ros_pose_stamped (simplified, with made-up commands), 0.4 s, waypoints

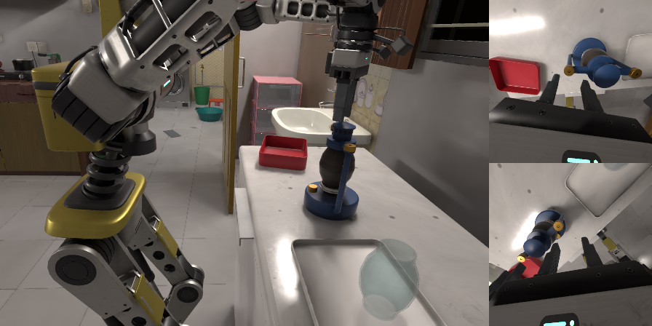R 477 -90 271, 0 0 -100, -57 -82 0, 42. L 527 69 251, 0 0 -100, -32 -95 0, 42. Base. Camera 239 -681 412, 7 92 -40, 100 -6 5
right_pose: {position: {x: 0.4771, y: -0.0902, z: 0.2714}, orientation: {x: -0.954, y: 0.299, z: 0.002, w: 0.000}}
right_gripper: {position: 0.0419}
left_pose: {position: {x: 0.5270, y: 0.0687, z: 0.2514}, orientation: {x: -0.987, y: 0.160, z: 0.002, w: 0.002}}
left_gripper: {position: 0.0416}
base: {forward: 0.0000, left: 0.0000, turn_left: 0.000}

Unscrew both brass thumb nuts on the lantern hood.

right_pose: {position: {x: 0.5079, y: -0.0858, z: 0.2582}, orientation: {x: -0.812, y: 0.584, z: 0.002, w: 0.001}}
left_pose: {position: {x: 0.5279, y: 0.0691, z: 0.2491}, orientation: {x: -0.989, y: 0.146, z: 0.000, w: -0.001}}
